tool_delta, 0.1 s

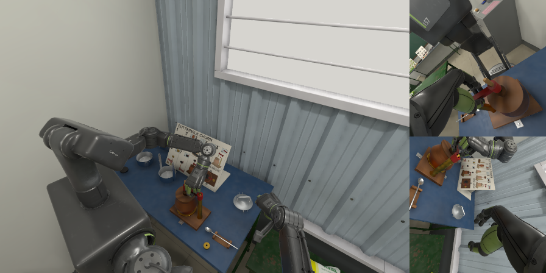R 267 702 468, 36 89 29, -46 -10 88, 47, tips 15 16 124, 24 78 126, 7 78 125, -10 40 66, -22 39 59. L -43 767 617, 0 100 -2, 56 2 83, 12, tips 15 -32 124, 23 -59 125, 6 -59 126, -11 -42 56, -22 -41 51. Base. Camera 961, 1 58 81, 100 -2 0

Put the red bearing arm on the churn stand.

R546512513498509486501t500500500i500500500m500500500r500500500l500500500 L500500480498497490511t500507500i500492500m499492499r500500501l501501501 B500500500
